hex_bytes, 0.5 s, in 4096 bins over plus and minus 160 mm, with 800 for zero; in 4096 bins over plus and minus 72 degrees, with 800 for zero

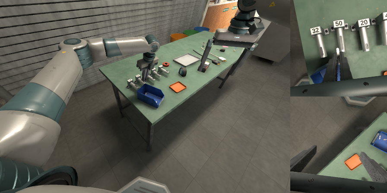R 337 287 452, 0 100 0, -97 0 25, 128. L -5 465 624, -14 97 18, 80 1 60, 7. Camera 564, 0 72 70, 100 0 0

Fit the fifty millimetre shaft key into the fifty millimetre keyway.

7FE80380180080080000095A88997B7FF76C7FFFFF
